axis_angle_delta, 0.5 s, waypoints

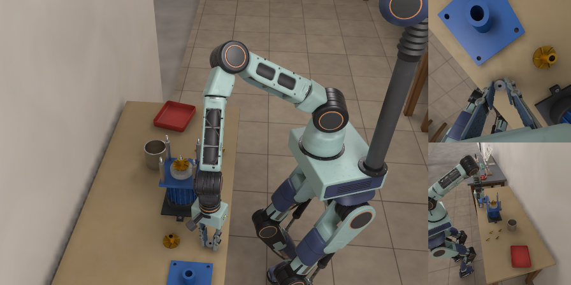R 447 139 26, 0 -1 -100, 77 -64 1, 27. Base. Camera 649 969 1212, -19 -72 -66, -97 25 0

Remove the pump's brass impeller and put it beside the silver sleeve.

position: 0.0 0.0 0.0; rotation: 0.31 0.86 0.40 0.4; gripper: 4.3
base: 0.0 0.0 0.0
